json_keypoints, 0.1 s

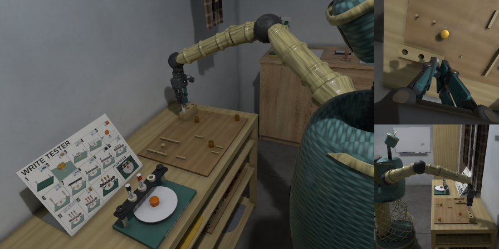R 900 -467 137, 0 1 -100, -1 100 1, 12. Base. Camera 105 595 794, 51 -68 -53, -84 -52 -13
{"arm": {"points": [900.0, -468.5, 257.4, 900.6, -483.3, 137.3, 900.2, -451.5, 137.6]}, "base": [0.0, 0.0, 0.000]}

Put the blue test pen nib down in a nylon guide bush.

{"arm": {"points": [900.0, -467.7, 283.9, 900.6, -476.8, 163.9, 900.3, -456.8, 164.0]}}
